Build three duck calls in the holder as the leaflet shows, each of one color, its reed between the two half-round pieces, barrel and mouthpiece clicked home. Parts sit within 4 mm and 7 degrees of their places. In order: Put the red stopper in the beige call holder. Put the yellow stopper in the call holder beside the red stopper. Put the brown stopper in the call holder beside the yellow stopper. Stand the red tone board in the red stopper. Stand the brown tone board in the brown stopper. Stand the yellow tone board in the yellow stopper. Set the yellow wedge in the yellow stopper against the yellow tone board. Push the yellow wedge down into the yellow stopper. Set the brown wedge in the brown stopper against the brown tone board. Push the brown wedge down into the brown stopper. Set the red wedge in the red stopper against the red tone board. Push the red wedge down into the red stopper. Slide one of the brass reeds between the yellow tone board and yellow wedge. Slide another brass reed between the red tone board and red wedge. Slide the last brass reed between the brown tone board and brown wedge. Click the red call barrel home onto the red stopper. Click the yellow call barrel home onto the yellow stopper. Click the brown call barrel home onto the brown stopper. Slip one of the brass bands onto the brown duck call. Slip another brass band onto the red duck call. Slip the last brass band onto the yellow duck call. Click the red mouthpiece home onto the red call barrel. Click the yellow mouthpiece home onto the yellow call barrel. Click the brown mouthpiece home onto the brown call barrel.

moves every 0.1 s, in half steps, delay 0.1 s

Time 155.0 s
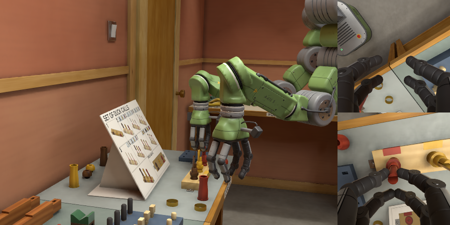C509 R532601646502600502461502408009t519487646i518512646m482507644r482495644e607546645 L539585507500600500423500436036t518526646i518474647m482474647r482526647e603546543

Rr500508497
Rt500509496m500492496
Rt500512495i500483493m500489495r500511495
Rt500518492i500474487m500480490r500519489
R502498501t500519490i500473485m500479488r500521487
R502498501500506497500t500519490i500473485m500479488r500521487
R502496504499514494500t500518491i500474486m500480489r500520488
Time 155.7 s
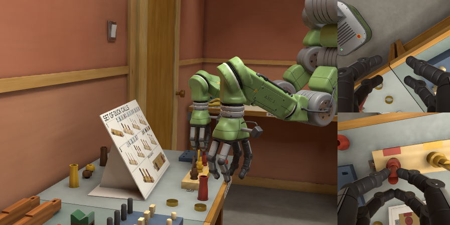C509 R532601646503600501462502408007t519488646i518511646m482506644r482496644e607546645 L539585507500600500423500436036t518526646i518474647m482474647r482526647e603546543

R501496506498518493500t499508497i500486494m500485493r500515493
R498498506498516493500t499509496i500485492m500483491r500516491
R499500504498510496500t500495503i500506503m500504503r500494503
R499500504t500499501i500499500m500498500r500501500
Rt500505498i500492497m500490496r500509496
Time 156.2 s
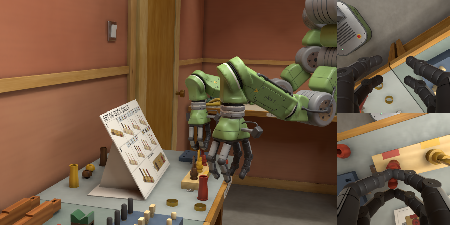C509 R532601646508600499451503413000t519493644i518504644m482507644r482495644e604545645 L540585507500600500423500436036t518526646i518474647m482474647r482526647e603546543

Rt500509496i500486494m500486493r500515493
Rt500506497i500491496m500491495r500511495
R500500503t500503499i500496498m500494498r500505498
Rt499502500i500497499m500496499r500503499
Rt499498500i500502500m500500499r500499499
Rt499492501i500510502m500508501r500490501
Rt500487501i500516502m500514501r500485501
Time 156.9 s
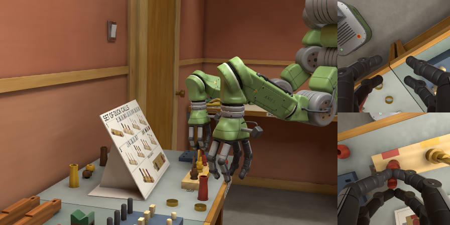C509 R532601646508600498450503413000t519491645i518506645m482507645r482493645e604545645 L540585507500600500423500436036t518526646i518474647m482474647r482526647e603546543

Rt500488501i500516502m500514502r500486502
Ri500510501
Ri500504500
hold
hold
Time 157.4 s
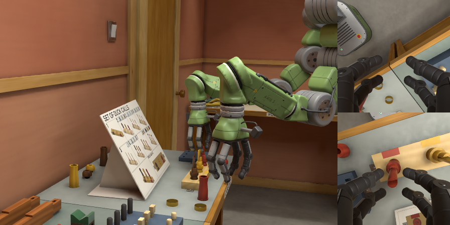C509 R532601646508600499450503413029t518478646i518522647m482521647r482479647e604545646 L539585507500600500423500436036t518526646i518474647m482474647r482526647e603546543

Rt500501500
hold
R502498501500496503500
R502498501502494507500
R502498501501492508500
R503498500501492508500
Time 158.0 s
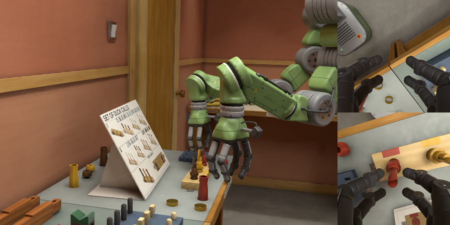C509 R532601646506600499452502412028t518478646i518522647m482522647r482478647e605545645 L539585507500600500423500436036t518526646i518474647m482474647r482526647e603546543

R502496501502492507500
R500498500502492507500
R500498500501492508500
R502498501501492508500
R502498501501492506500
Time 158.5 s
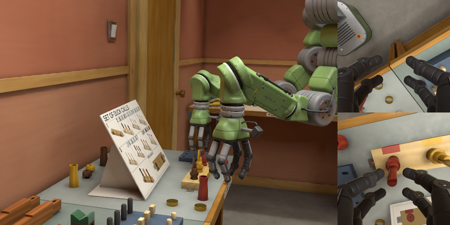C509 R531601646499600501459501409028t518478646i518522647m482522647r482478647e609547645 L539585507500600500423500436036t518526646i518474647m482474647r482526647e603546543

R502498501501492506500
hold
hold
hold
R496500505498496493500i500499500m500498500r500501500
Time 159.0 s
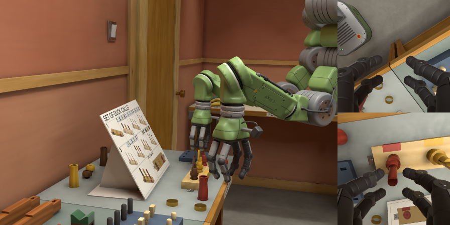C509 R531601646495600502464500407028t518478646i518522647m482522647r482478647e611548645 L540585507500600500423500436036t518526646i518474647m482474647r482526647e603546543

R494504505494494488500t500509497i500487495m500486495r500514495
R495504504495494486500t500502500i500498500m500497500r500503500
R499504502497498490500t500506498i500490497m500490497r500510497
R502500501499500494500t500516494i500478491m500478490r500522490
Rt500501500i500498500m500498500r500502500
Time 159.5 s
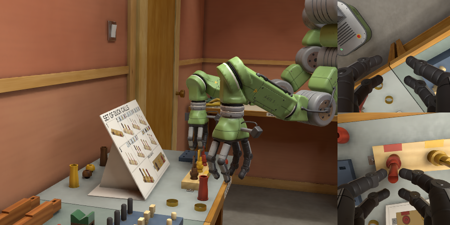C509 R530602647504600499467500406017t518483645i518516645m482515645r482485645e605545646 L539585507500600500423500436036t518526646i518474647m482474647r482526647e603546543

Rt500496503i500506503m500510504r500490504
Rt500494502i500508503
hold
Rt500499500i500502500
Rt500503500i500497500m500497500r500503500
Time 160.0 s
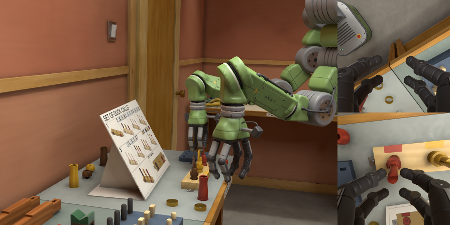C509 R530602647505600499467500406022t518481647i518519647m482517647r482483647e604545646 L540585507500600500423500436036t518526646i518474647m482474647r482526647e603546543

Rt500505500i500494500m500495500r500505500
Rt500505500m500495500r500505500
Rt500505500i500494500m500496500r500505500
Rt500502499i500496498m500496498r500503498
Rt500505498i500492497m500492497r500507497
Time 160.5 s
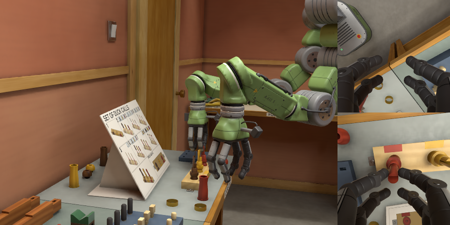C509 R530602647505600499467500406013t518486647i518514647m482513647r482487647e604545646 L539585507500600500423500436036t518526646i518474647m482474647r482526647e603546543

Rt500507496i500489494m500490495r500510495
Ri500489496r500508497
R502498501499500502500t500508497i500489496m500494498r500506498
R504496501501502506500
R507496500503504510500
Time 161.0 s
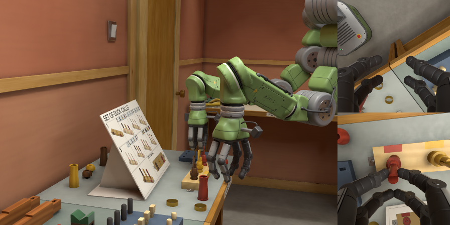C509 R530602647505600499467500406010t518486646i518513646m482506644r482494644e604545646 L539585507500600500423500436036t518526646i518474647m482474647r482526647e603546543

R511496498503506510500
R511496498502506511500
R511496498503506512500
R511496498505506511500
R508496499502504507500
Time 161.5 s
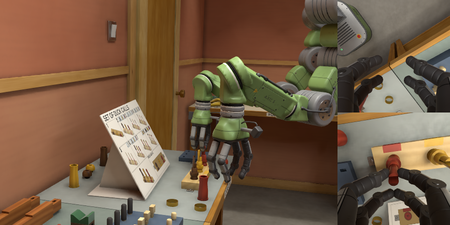C509 R532601647495600501462499407010t518487646i518513646m482506644r482493644e611548645 L539585507500600500423500436036t518526646i518474647m482474647r482526647e603546543

hold
hold
R502498501500500503500t500509497i500487495m500493497r500508497
R503496500502498504500t500511495i500484493m500491495r500510495
R506496499502498507500m500490495
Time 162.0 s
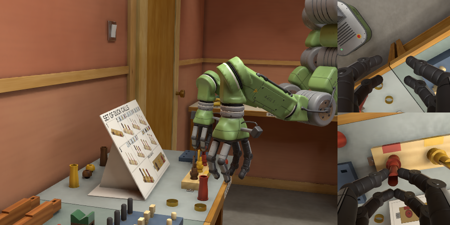C509 R532601646491600503460499408010t518487646i518513646m482506644r482494644e614549645 L539585507500600500423500436036t518526646i518474647m482474647r482526647e603546543

R506496499502498507500t500512495i500483493m500489495r500511495
R506496499502496507500
R506496499502496507500
R506496499502498507500
R506496499502500507500
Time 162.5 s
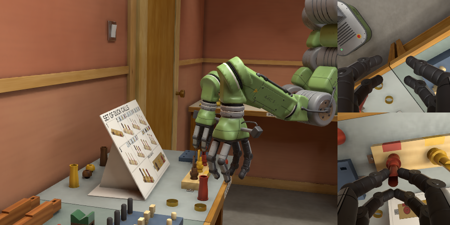C509 R533600646485599505463499407009t518488646i518513647m482506644r482494644e618550644 L539585507500600500423500436036t518526646i518474647m482474647r482526647e603546543

R506496499504500508500
R507496498504500508500
R506496499502500507500
R506496499502500507500
R506496499502500507500
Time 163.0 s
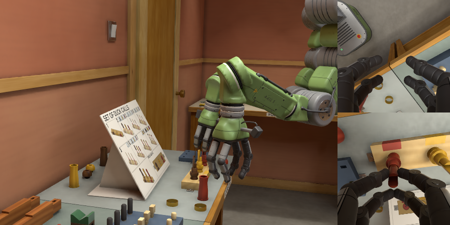C509 R533600646479597507463499407009t518488646i518513647m482506644r482494644e623551644 L539585507500600500423500436036t518526646i518474647m482474647r482526647e603546543

R507496500502500507500
R507496500502500507500
R507496500502500507500
R506496499504500508500
R506496499504500508500
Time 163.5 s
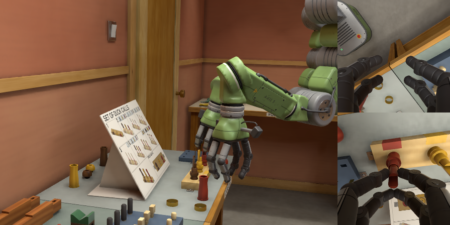C509 R534600646473596510463499407009t518488646i518513647m482506644r482494644e627552644 L539585507500600500423500436036t518526646i518474647m482474647r482526647e603546543

R506496499502500507500
R506496499501500508500
R507496500501500508500
R508496499502500507500
R507498498502500507500
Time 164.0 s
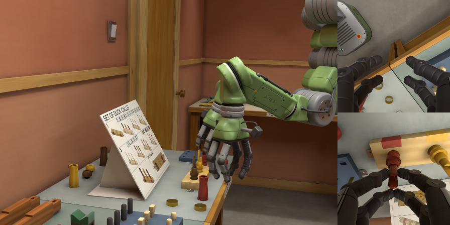C509 R535599645466593512463499407009t518488646i518513647m482506644r482494644e632553644 L539585507500600500423500436036t518526646i518474647m482474647r482526647e603546543

R506496499502500507500
R506494499502500507500
R508494499
R508490499
R508486499
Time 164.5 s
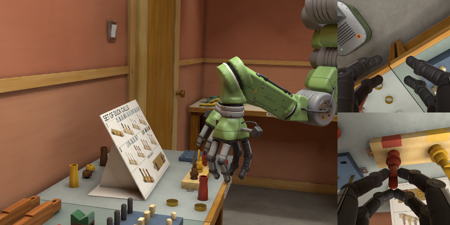C509 R536599645461591514463499407009t518488646i518513647m482506644r482494644e636554644 L539585507500600500423500436036t518526646i518474647m482474647r482526647e603546543

hold
hold
hold
hold
hold
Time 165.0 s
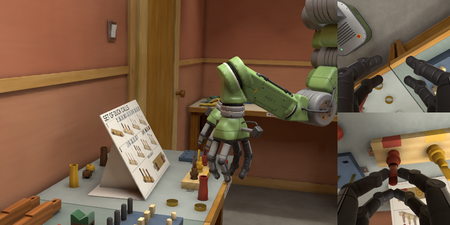C509 R536597645461591514463499407009t518488646i518513647m482506644r482494644e636554644 L539585507500600500423500436036t518526646i518474647m482474647r482526647e603546543

R500498503496504495500t500510496m500491496r500509496
R499498504491508491500t500509497i500485494m500492497r500508497
R495498506491510489500t500508497i500486494m500493497r500507497
R495498506489510487500i500487494m500494497r500506497
R495498506489508487500t500508497i500488495
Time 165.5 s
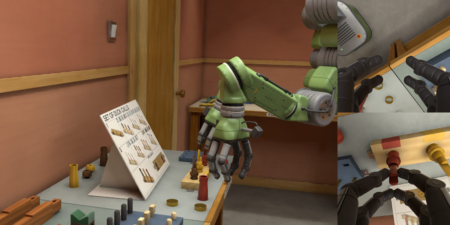C509 R536598645467594512459497409010t518487647i518513647m482506644r482494644e632553644 L540585507500600500423500436036t518526646i518474647m482474647r482526647e603546543

R496498505489506487500m500495498r500505498
R495498504492504484500t500507497
R495502504493502482500i500489495
R492502504493500482500
R492502504493500482500i500489496
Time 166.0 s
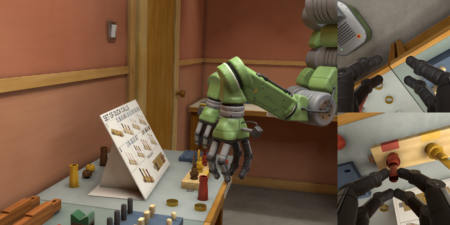C509 R534598646480598505454496411010t518487647i518512647m482506645r482494644e622551644 L539585507500600500423500436036t518526646i518474647m482474647r482526647e603546543

R492502504493500485500m500495498r500505498
R494502505494500488500
R498500503496500492500
hold
hold
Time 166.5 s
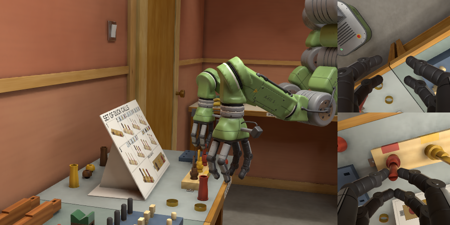C509 R533599647493600500453497412010t518487646i518513647m482506645r482494645e613548645 L539585507500600500423500436036t518526646i518474647m482474647r482526647e603546543

R502502501501500498500
R502506501502500497500
R502508501
R502508501501500498500
hold
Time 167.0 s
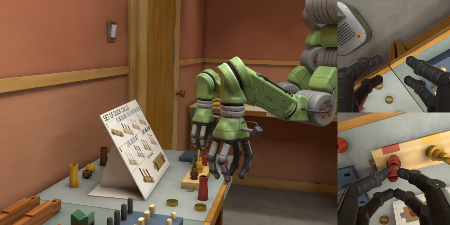C509 R533600647495600501453498412010t518487646i518513647m482506645r482494645e612548645 L539585507500600500423500436036t518526646i518474647m482474647r482526647e603546543

hold
hold
R503502500
R503502500501500498500
R503504500500500497500
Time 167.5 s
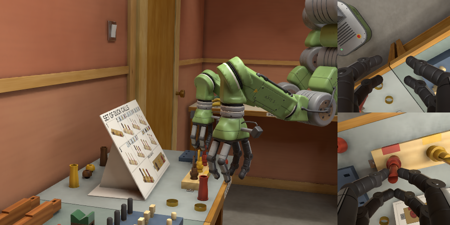C509 R533600647495600501453499412010t518487646i518513647m482506645r482494645e612548645 L539585507500600500423500436036t518526646i518474647m482474647r482526647e603546543

R502506501
R500506503496500495500
R500506503496500492500
R500504503498500493500
hold
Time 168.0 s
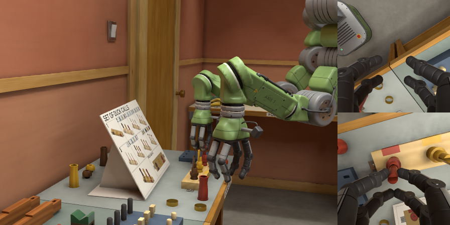C509 R532601647499600500453499412009t518487646i518512646m482506645r482494645e609547645 L540585507500600500423500436036t518526646i518474647m482474647r482526647e603546543

hold
hold
R502500501t500508497i500488495m500493497r500506497
R502498501501500498500t500510496i500485494m500491496r500509496
R502498501498500496500
R502498501498500493500t500509497i500487495m500493497r500507497
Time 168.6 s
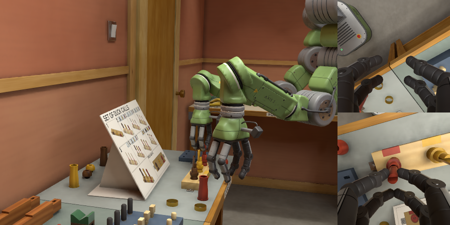C509 R532601647501600499453500412009t518487646i518512646m482506644r482494644e608547645 L540585507500600500423500436036t518526646i518474647m482474647r482526647e603546543

R502498501496500492500t500505498i500492497m500498499r500503499
R502498501496500492500i500493498m500499500r500501500
Rt500505498
Ri500493497
Rm500498499
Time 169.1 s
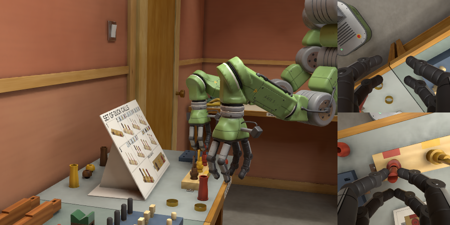C509 R532601647507600497453500412010t518487647i518513647m482507645r482493645e605545646 L539585507500600500423500436036t518526646i518474647m482474647r482526647e603546543

hold
Rt500504499i500495498
Rt500501500i500498500m500499500r500501500
Rt500499500i500501500m500501500r500499500
Rt500499500i500501500m500502500r500498500
Rt500498500i500502500m500502500r500498500
Rt500498500i500502500m500503500r500497500
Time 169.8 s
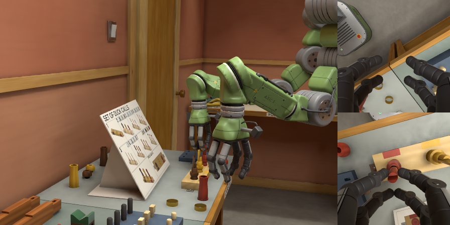C509 R532601647507600497453500412013t518485647i518514647m482508645r482492645e605545646 L539585507500600500423500436036t518526646i518474647m482474647r482526647e603546543

Rt500496500i500504500m500504500r500496500
Rt500498500i500503500m500506501r500494501
Rm500506501r500494501
Rm500505501r500495501
hold
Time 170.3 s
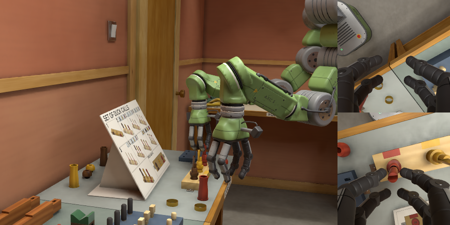C509 R532601647507600497453500412020t518482647i518518647m482514646r482486646e605545646 L539585507500600500423500436036t518526646i518474647m482474647r482526647e603546543

hold
R502498501r500499500
R502486501t500501499m500501500
R502474501502496501500r500499500
R500472500503484510500
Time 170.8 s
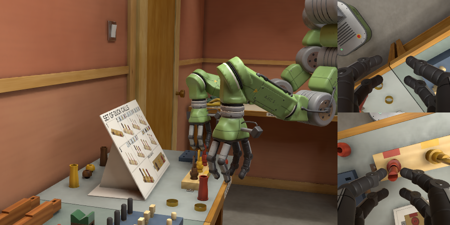C509 R532599647507600497453500412020t518482647i518518647m482517646r482483646e605545646 L539585507500600500423500436036t518526646i518474647m482474647r482526647e603546543

R498478499505472516500
R497482498506466519500
R497486498505462516500
R500490497501456508500
R501494496499448502500
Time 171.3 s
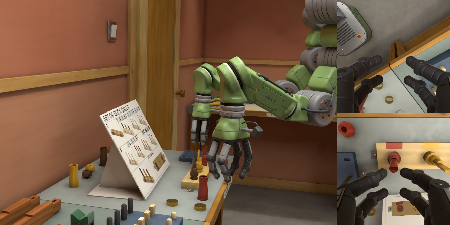C509 R531594646494600501480500402019t518483646i518518647m482517646r482483646e610546645 L540585507500600500423500436036t518526646i518474647m482474647r482526647e603546543

R499496494498444499500
R500496493498442499500
R503496492497440498500
R506498492497440498500
R506498492497440498500
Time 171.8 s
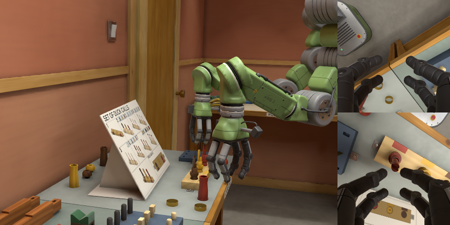C509 R531593644497600496531498405019t518483646i518518647m482517646r482483646e609545645 L539585507500600500423500436036t518526646i518474647m482474647r482526647e603546543

R506500492497440498500
R504498495496442499500
R504500498496442499500
R504500498494440498500e490482503
R504500498494442498500
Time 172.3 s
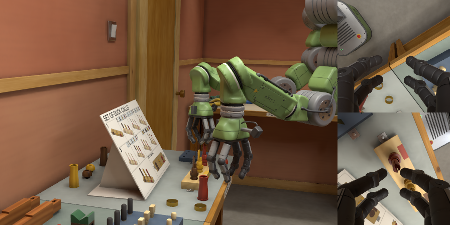C509 R532594642501600492576494435019t518483646i518518647m482517646r482483646e607543645 L539585507500600500423500436036t518526646i518474647m482474647r482526647e603546543

R504498498496452499500
R503498500497466500500
R503500500497480500500
hold
hold
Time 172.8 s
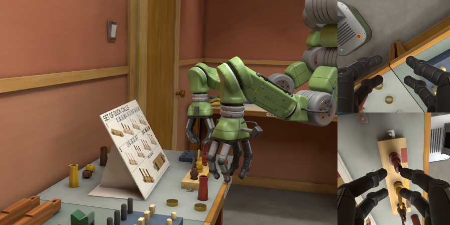C509 R532594642505599490592491463019t518483646i518518647m482517646r482483646e605540646 L539585507500600500423500436036t518526646i518474647m482474647r482526647e603546543

hold
R503498502502516501500t500498500i500501499m500502500r500498500
R503498502504532501500
R502498501506546499500
R500496503506554499500
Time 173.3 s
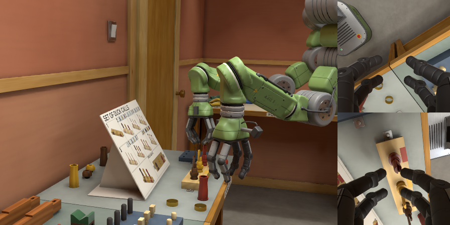C509 R532594642504600491586493449021t518481646i518519646m482519646r482481646e606540646 L539585507500600500423500436036t518526646i518474647m482474647r482526647e603546543

R500496503504556501500
R502498504504556501500
R501498506504558501500
R499498509504558501500
R499500509503558500500
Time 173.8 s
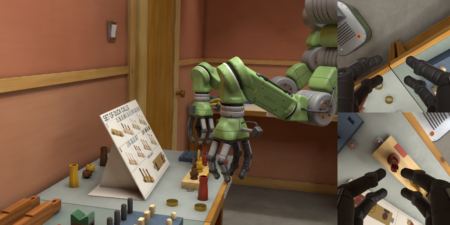C509 R531593643500600495549496413022t518481646i518519646m482519646r482481646e608543645 L539585507500600500423500436036t518526646i518474647m482474647r482526647e603546543

R499500509503556500500
R501500508503556500500
R504500508503558500500
R505500506503556500500
R505500506503554500500
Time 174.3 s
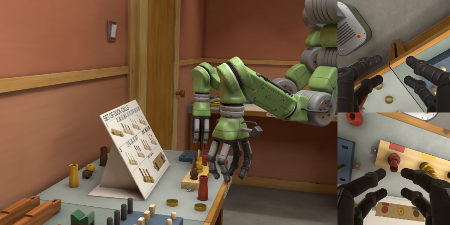C509 R531594645498600498499498400022t518481646i518519646m482519646r482481646e608544645 L539585507500600500423500436036t518526646i518474647m482474647r482526647e603546543

R505504506500548500500
R505508506498540499500
R505514506497528500500
R505518504497518500500
R503524502
